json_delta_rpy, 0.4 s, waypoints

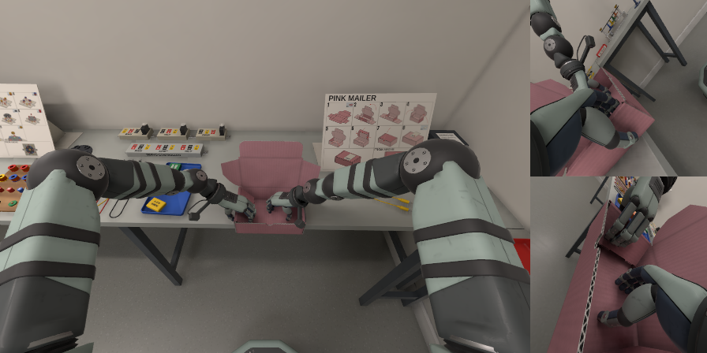R 541 -48 815, 1 0 -100, 52 85 0, 52, tips 12 7 104, 18 73 105, 4 71 105, -10 73 102. L 509 76 837, -1 -13 -99, 8 99 -13, 42, tips 12 -11 104, 18 -67 105, 3 -66 105, -10 -65 102. Base. Head 0 47. Camera 130 1 1447, 68 0 -73, 0 -100 0

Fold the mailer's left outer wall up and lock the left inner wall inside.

{"right": {"position": {"x": -2.8, "y": -4.3, "z": -14.2}, "rotation": {"roll": 0.2, "pitch": 0.3, "yaw": 0.0}, "grip": 0.66, "thumb": {"thumb_x": 0.0, "thumb_y": -0.4, "thumb_z": 0.5}, "index": {"index_x": -0.1, "index_y": -0.7, "index_z": 0.1}, "middle": {"middle_x": -0.4, "middle_y": 1.9, "middle_z": 0.8}, "ring": {"ring_x": 0.0, "ring_y": -0.5, "ring_z": 0.0}}, "left": {"position": {"x": 0.9, "y": 3.5, "z": -8.5}, "rotation": {"roll": 9.2, "pitch": -0.4, "yaw": 0.0}, "grip": 0.21, "thumb": {"thumb_x": 0.7, "thumb_y": -11.4, "thumb_z": -0.6}, "index": {"index_x": 0.0, "index_y": 4.5, "index_z": 0.0}, "middle": {"middle_x": 0.0, "middle_y": 3.4, "middle_z": 0.0}, "ring": {"ring_x": 0.0, "ring_y": 4.3, "ring_z": 0.1}}}
